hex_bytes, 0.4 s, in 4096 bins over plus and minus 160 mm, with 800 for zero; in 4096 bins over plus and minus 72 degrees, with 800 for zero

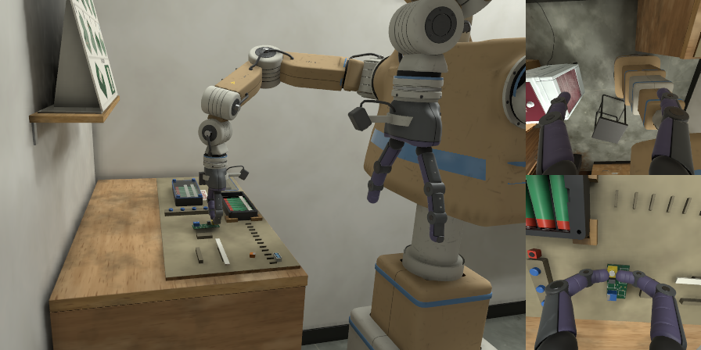R -109 390 1017, 0 100 0, 30 0 -95, 8, tips 0 -14 131, 0 11 131. L 195 180 538, 0 100 0, -27 0 96, 126, tips 0 75 146, 0 -74 147. Base. Camera 413, 1 25 97, 100 -4 0

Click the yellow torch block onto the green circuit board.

7FE800836800800800ED780073F8708009178AC800800800800800800000800800800800800800800800800
